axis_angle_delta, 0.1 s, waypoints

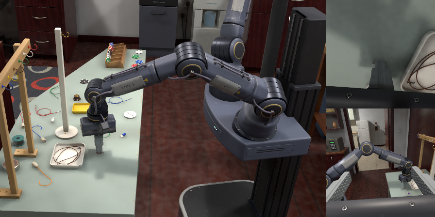R 320 -251 451, 28 96 -7, 96 -28 2, 110. L 631 150 22, 0 0 -100, 100 8 0, 0. Camera 713 1367 924, -21 -83 -52, -98 21 5

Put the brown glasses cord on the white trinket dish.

right position: 0.0 0.0 0.0; rotation: -0.63 -0.78 0.00 0.1
left position: -0.1 1.0 0.0
